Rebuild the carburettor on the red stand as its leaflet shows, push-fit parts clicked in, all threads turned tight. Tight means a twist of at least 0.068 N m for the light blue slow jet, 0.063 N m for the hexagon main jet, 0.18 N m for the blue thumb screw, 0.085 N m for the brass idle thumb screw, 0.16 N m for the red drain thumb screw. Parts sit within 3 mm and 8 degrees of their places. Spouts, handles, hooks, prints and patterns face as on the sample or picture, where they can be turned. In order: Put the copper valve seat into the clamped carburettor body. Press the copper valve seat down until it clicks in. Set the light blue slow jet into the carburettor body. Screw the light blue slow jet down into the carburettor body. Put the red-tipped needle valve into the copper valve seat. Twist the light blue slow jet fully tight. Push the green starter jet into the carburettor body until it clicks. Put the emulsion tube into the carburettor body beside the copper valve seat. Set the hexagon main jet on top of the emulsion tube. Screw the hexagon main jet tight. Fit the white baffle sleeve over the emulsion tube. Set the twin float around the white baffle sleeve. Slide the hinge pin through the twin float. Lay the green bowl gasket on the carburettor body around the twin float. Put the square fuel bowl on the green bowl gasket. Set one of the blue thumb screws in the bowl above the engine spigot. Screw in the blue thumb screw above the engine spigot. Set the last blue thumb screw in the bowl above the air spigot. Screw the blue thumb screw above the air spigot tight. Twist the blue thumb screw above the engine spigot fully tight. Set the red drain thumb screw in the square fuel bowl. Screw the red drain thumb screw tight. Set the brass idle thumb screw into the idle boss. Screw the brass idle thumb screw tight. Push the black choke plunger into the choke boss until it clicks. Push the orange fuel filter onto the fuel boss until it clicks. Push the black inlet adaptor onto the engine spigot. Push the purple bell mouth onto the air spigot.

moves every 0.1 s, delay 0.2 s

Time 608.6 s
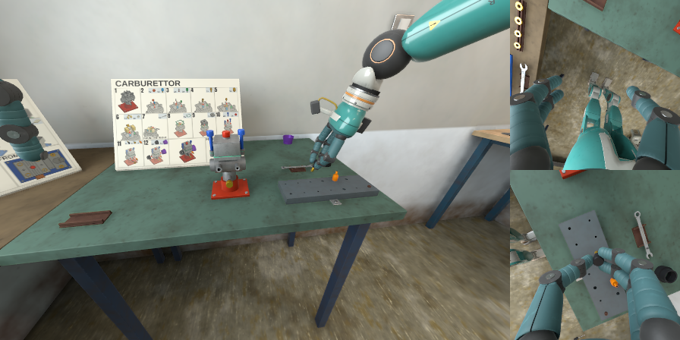C529 R534545345467593515522492597006t500490645i512513646m488512646e597458286 L426514281500600500587500549095t500556646i512445647m488444647e369453233 E491529

R481490485498518526500
R481491485496517527500
R479491485495516528500
R478492485495516527500
R475493484495517526500
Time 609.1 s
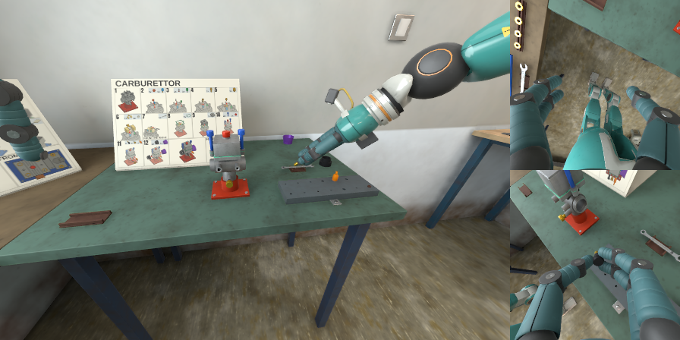C529 R522539337434569529553516583006t500490645i512513646m488512646e610461277 L426514281500600500587500549095t500556646i512445647m488444647e369453233 E491529

R470494484495519523500e490497509
R469497486497519518500e478490519
R471500489498520513500e474497521
R469503489500523510500e469515522
R466507489503528507500e462537523
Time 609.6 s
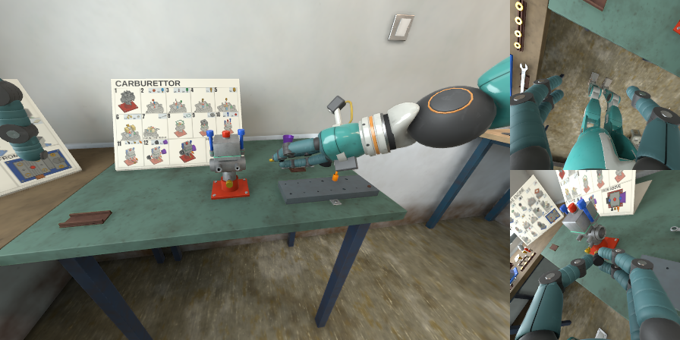C529 R507535329424542549565547560006t500490645i512513646m488512646e609464278 L426514281500600500587500549095t500556646i512445647m488444647e369453233 E491529

R465511490506530504500e455562519
R464513491509530503500e443574513
R465513492513529505500
R464511492516528507500
R467511493517524509500
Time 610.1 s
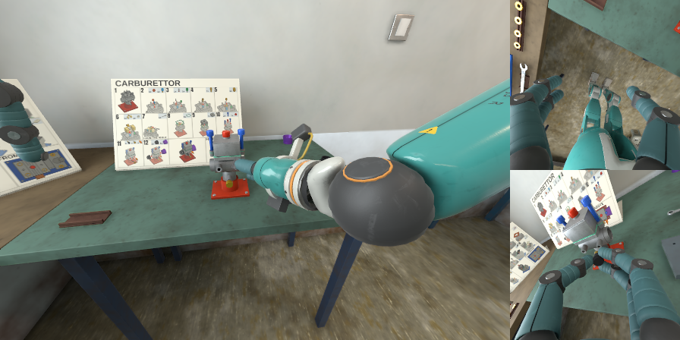C529 R489540324454529584582551527006t500490645i512513646m488512646e587487288 L426514281500600500587500549095t500556646i512445647m488444647e369453233 E491529

R471510495516519509500
R479509501512512506500
R487509508506505503500
R494507509
hold
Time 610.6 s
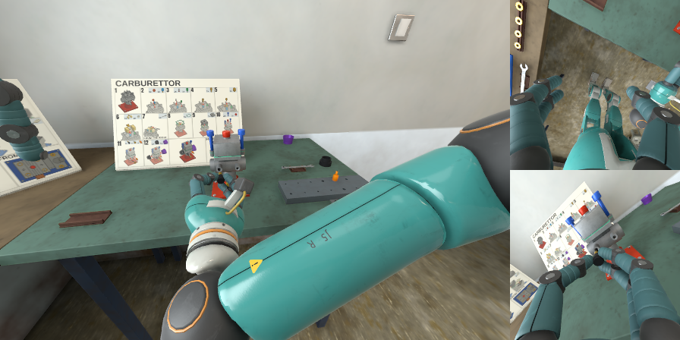C529 R475545323485501599581557512006t500490645i512513646m488512646e551515280 L426514281500600500587500549095t500556646i512445647m488444647e369453233 E491529

hold
R500500500
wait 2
R500500501
R500500503
R499500505
R499499505
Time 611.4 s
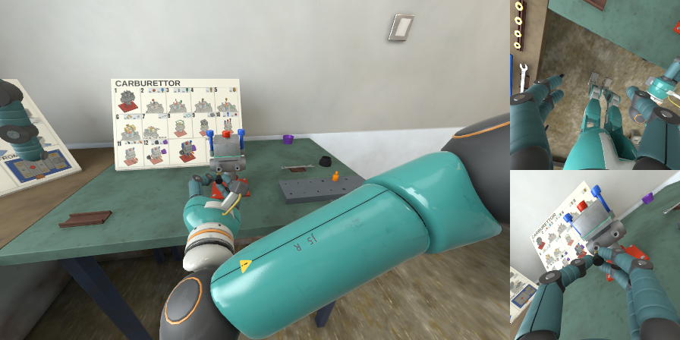C529 R474546324484501599581557512006t500490645i512513646m488512646e551515280 L426514281500600500587500549095t500556646i512445647m488444647e369453233 E491529

R499499505
R500500505
R500500505
R500500504
R499500503
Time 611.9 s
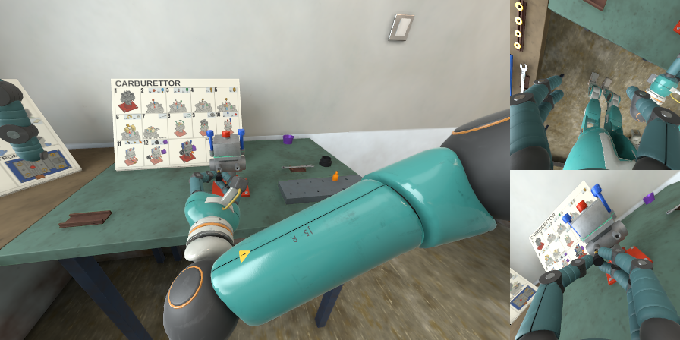C529 R474546327484501599581557512006t500490645i512513646m488512646e551514281 L426514281500600500587500549095t500556646i512445647m488444647e369453233 E491529

R499500502
R500500502
R500500503
R500500503
R499500503
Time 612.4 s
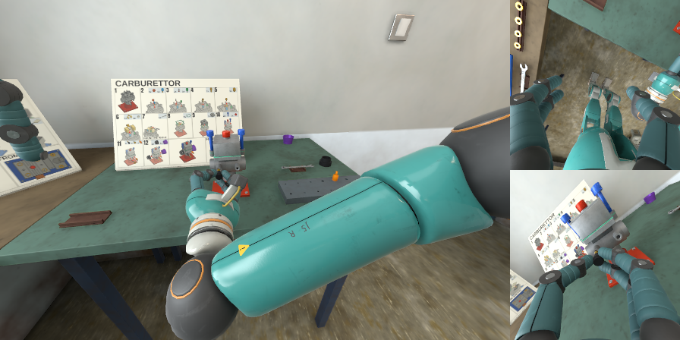C529 R474546329484501599581557512006t500490645i512513646m488512646e550514281 L426514281500600500587500549095t500556646i512445647m488444647e369453233 E491529

R498500503
R498499503
R499499503
R499499503
R499500504
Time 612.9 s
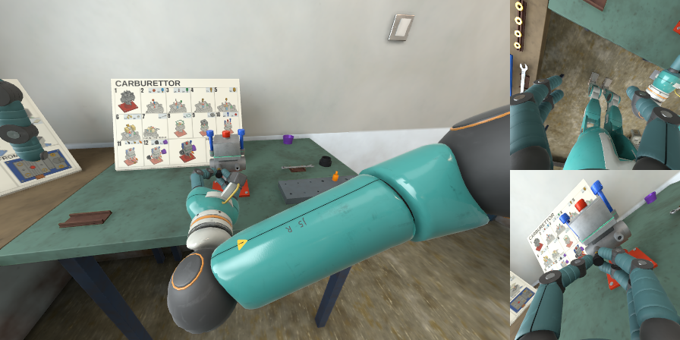C529 R473546330484501599581557512005t500490645i512513646m488512646e550513281 L426514281500600500587500549095t500556646i512445647m488444647e369453233 E491529

R499500504
hold
hold
R500500502
R499500503t500516492i500485494m500485494
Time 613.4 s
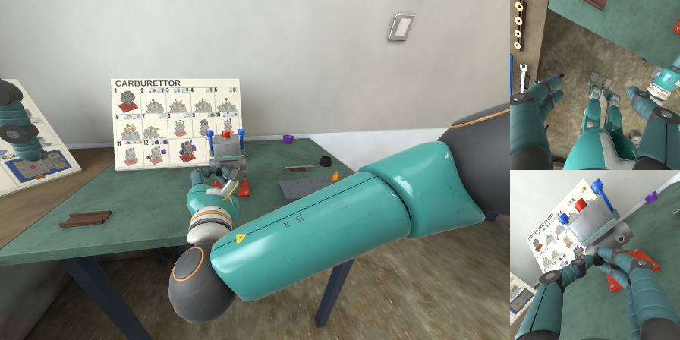C529 R473546332485501599581557512005t500490645i512513646m488512646e550513281 L426514281500600500587500549095t500556646i512445647m488444647e369453233 E491529

R499499503t500520489i500482492m500483492
R499499504
R500500505
R500500505m500484493
hold
hold
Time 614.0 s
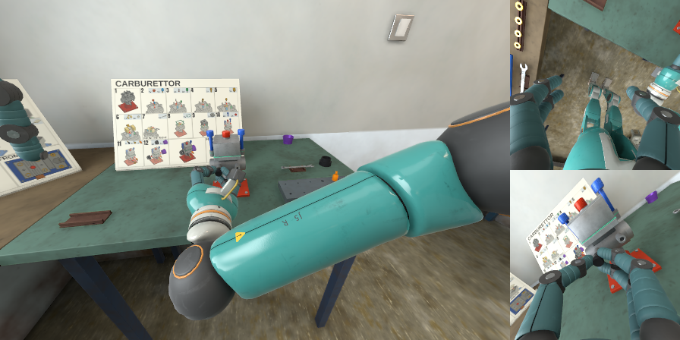C529 R473546332484501599581557512004t500490645i512512645m488511645e549513281 L426513281500600500587500549095t500556646i512445647m488444647e369453233 E491529

R500499506t500522487i500481491m500482492
R499499507t500523487m500481492
R499499508i500480491
hold
R500500509
R500500510
hold
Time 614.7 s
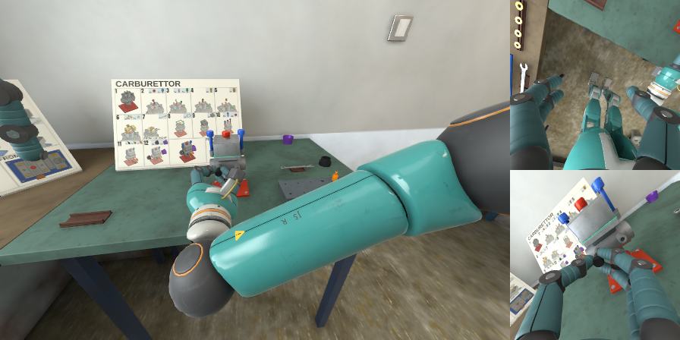C529 R472546333484501599581558512003t500491644i512512645m488511645e549513282 L426514281500600500587500549095t500556646i512445647m488444647e369453234 E491529

hold
R500499510t500526484i500479490m500479490
R500499511
R500499512t500526484i500478490
R500500512m500479490
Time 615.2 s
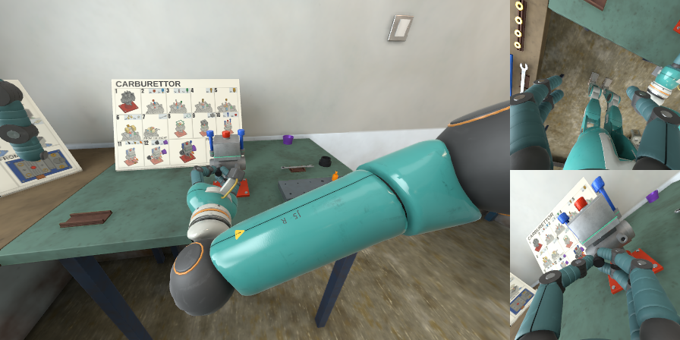C529 R472546333484501599581558512002t500492644i512511645m488511645e549513282 L426514281500600500587500549095t500556646i512445647m488444647e369453234 E491529

hold
R501500511
hold
hold
R500500512
Rt500524485
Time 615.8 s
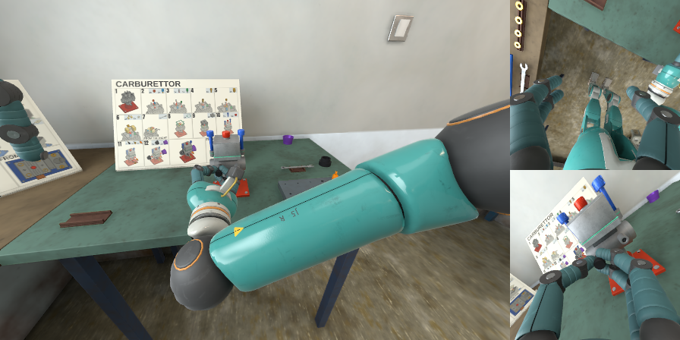C529 R472546334484501599581558512000t500494642i512509643m488508644e549513282 L426514281500600500587500549095t500556646i512445647m488444647e369453234 E491529

R500499512t500524485
R501501512
R501501512i500484493
R501501513
hold
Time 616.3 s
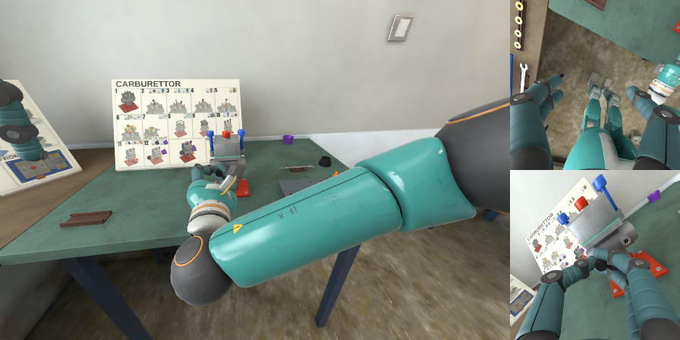C529 R472546335484501599581558512000t500497641i512506643m488505642e549513282 L426514281500600500587500549095t500556646i512445647m488444647e369453234 E491529

hold
R501501513
R501501514
R501501515
R500501516
R500501517
R502502516t500519489m500486494
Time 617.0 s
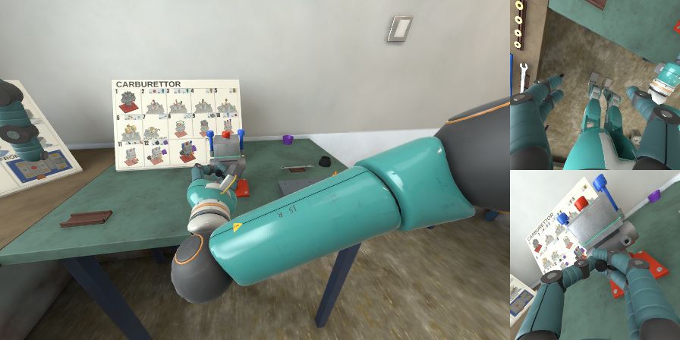C529 R471546336484501599581558513000t500497640i512504642m488505642e548513282 L426514281500600500587500549095t500556646i512445647m488444647e369453234 E491529

Rt500517490i500489495
hold
hold
R503503516
R503503517
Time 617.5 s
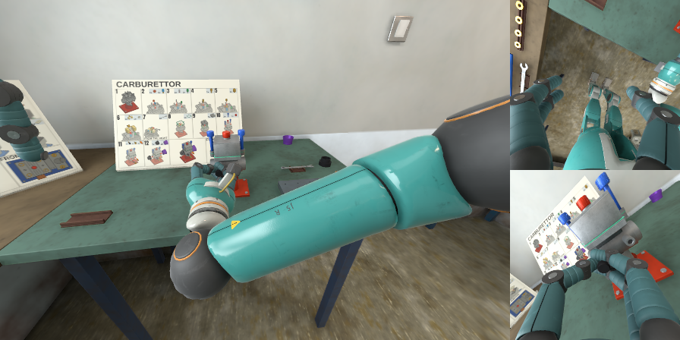C529 R471545337484501599581558513000t500500639i512502641m488503642e548512282 L426514281500600500587500549095t500556646i512445647m488444647e369453234 E491529

R503503518
hold
R503503519
R503503520
hold
hold
